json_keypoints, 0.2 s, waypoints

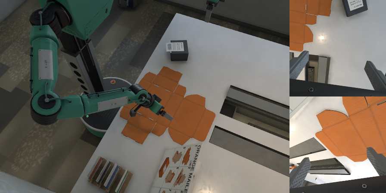R 644 -228 190, 49 26 -83, -84 39 -38, 110. L 661 227 466, 0 0 -100, 0 100 0, 110. Base. Camera 843 -704 1218, -27 43 -86, 87 49 -3
{"right": {"points": [584.9, -259.4, 289.5, 698.7, -253.9, 214.4, 589.7, -202.6, 165.5]}, "left": {"points": [661.3, 227.2, 585.8, 661.0, 292.4, 465.9, 661.0, 162.4, 465.7]}, "base": [0.0, 0.0, 0.000]}

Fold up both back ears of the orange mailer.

{"right": {"points": [603.8, -273.8, 270.2, 689.0, -305.2, 168.3, 602.5, -210.0, 149.6]}, "base": [0.2, -0.2, 0.001]}
